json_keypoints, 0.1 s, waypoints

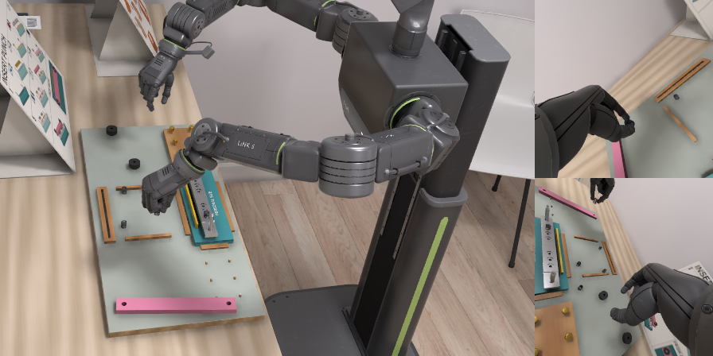R 534 -201 173, 0 0 -100, 77 64 0, 18, tips 13 18 104, 13 61 105, 5 37 62, -8 34 56, -18 33 50. L 591 143 158, 1 0 -100, -100 0 -1, 3, tips 13 -28 104, 13 -49 105, 5 -37 59, -8 -34 53, -18 -34 47. Base. Camera 827 1305 1208, -29 -73 -62, -96 26 14
{"right": {"points": [534.4, -201.0, 293.4, 519.8, -212.8, 173.4, 548.8, -188.9, 173.4], "thumb": [12.5, 18.3, 104.0], "index": [12.6, 60.5, 104.9], "middle": [5.2, 36.7, 62.3], "ring": [-8.5, 33.9, 55.7], "little": [-18.3, 32.7, 50.2]}, "left": {"points": [589.8, 143.0, 277.7, 579.4, 143.4, 157.7, 602.0, 143.3, 157.8], "thumb": [12.6, -27.6, 104.4], "index": [13.3, -48.9, 105.1], "middle": [5.4, -36.8, 59.2], "ring": [-7.9, -34.5, 52.9], "little": [-18.2, -33.7, 47.3]}, "base": [0.0, 0.0, 0.000]}

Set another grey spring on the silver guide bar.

{"right": {"points": [534.8, -201.1, 293.2, 520.2, -212.9, 173.2, 549.3, -188.9, 173.3], "thumb": [12.4, 18.1, 104.0], "index": [12.5, 60.6, 104.9], "middle": [5.2, 36.7, 62.4], "ring": [-8.5, 34.0, 55.8], "little": [-18.2, 32.7, 50.3]}, "left": {"points": [496.6, 71.7, 272.9, 487.0, 71.3, 152.9, 507.0, 71.2, 152.9], "thumb": [12.6, -30.4, 103.4], "index": [13.3, -47.0, 104.5], "middle": [5.4, -36.7, 59.0], "ring": [-8.0, -33.6, 53.6], "little": [-18.0, -33.7, 47.1]}, "base": [-0.3, 0.0, 0.000]}
